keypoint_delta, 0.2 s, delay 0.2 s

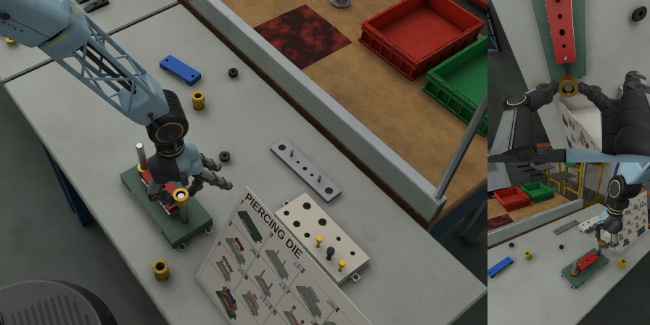R -143 1111 730, 3 100 1, 89 -3 46, 30, tips 0 -29 175, 30 108 170, 0 25 178, -30 108 170. Base. Camera 2118, 0 80 59, 100 0 0

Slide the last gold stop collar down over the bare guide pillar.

R500557501512500508486501494t500519493i500501499m500471488r500501499 B500500500
